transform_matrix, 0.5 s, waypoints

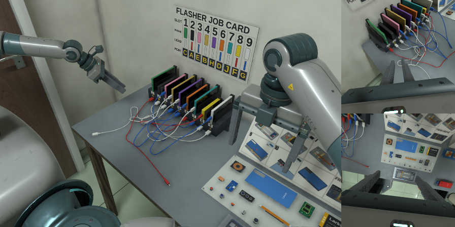R 489 -325 288, 0 0 -100, 0 -100 0, 128. L 620 350 125, 50 -41 -77, -64 -77 0, 24. Base. Camera 39 -425 756, 59 50 -64, 64 -77 -1
right matrix: 1.000 0.000 -0.002 0.489 0.000 -1.000 0.000 -0.325 -0.002 0.000 -1.000 0.288; gripper: 0.128
left matrix: 0.592 -0.636 0.496 0.620 -0.488 -0.772 -0.408 0.350 0.642 -0.001 -0.767 0.125; gripper: 0.024
base: 0.000 0.000 0.000

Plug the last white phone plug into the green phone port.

right matrix: 1.000 0.000 -0.001 0.490 0.000 -1.000 0.001 -0.325 -0.001 -0.001 -1.000 0.287
left matrix: 0.201 -0.965 0.171 0.586 -0.729 -0.264 -0.632 0.349 0.655 0.003 -0.756 0.114
